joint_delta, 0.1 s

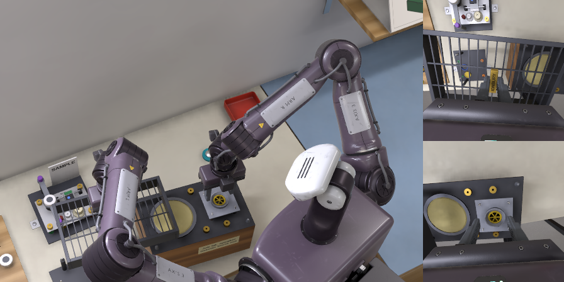R joints 135 18 -121 122 -54 28 35, 372 -43 204, 0 0 -100, -39 -92 -1, 55. L joints 138 36 -135 105 -69 33 -54, 485 215 245, 0 0 -100, -41 -91 0, 14. Torso joints 818. Base. Camera -234 713 1802, 38 -44 -82, -69 -72 7

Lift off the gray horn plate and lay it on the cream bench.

R506500497507506503513500 L501499500499499501500486 B500500500
